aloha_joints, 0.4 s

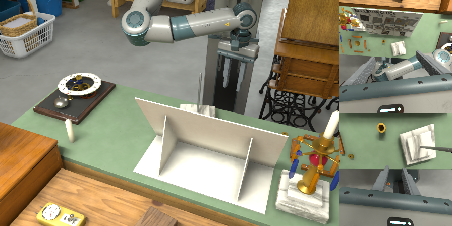R joints 51 17 -87 122 53 -102 121, 365 0 155, 0 0 -100, -35 -94 0, 40. L joints 101 3 -78 93 -78 102 -87, 513 -98 534, 0 0 -100, 0 -100 0, 128. Torso joints 894. Base. Camera 1381 -69 788, -78 -12 -61, -17 99 1
[1.761, 0.054, -1.353, 1.629, -1.365, 1.785, -1.524, 1.00, 0.889, 0.290, -1.520, 2.134, 0.929, -1.781, 2.117, 0.31, 0.894, 0.000, 0.000, 0.000]

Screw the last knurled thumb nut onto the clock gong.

[1.760, 0.055, -1.354, 1.631, -1.366, 1.783, -1.524, 1.00, 0.914, 0.046, -1.555, 1.814, 0.922, -1.701, 1.953, 0.31, 0.895, 0.000, 0.000, 0.000]
